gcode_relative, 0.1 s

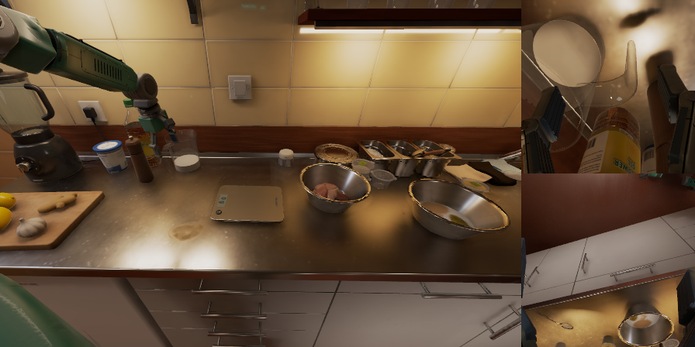R 313 -448 344, 0 0 -100, 0 100 0, 116. L 520 673 127, 17 3 -98, -97 -17 -17, 80. Base. Head 30 33. Camera 120 48 447, 72 42 -55, 50 -87 0

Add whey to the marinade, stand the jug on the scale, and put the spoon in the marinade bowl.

T2 G91 G1 X-0.1 Y0.0 Z-3.8 A-0.1 B0.2 C0.0 S39.9
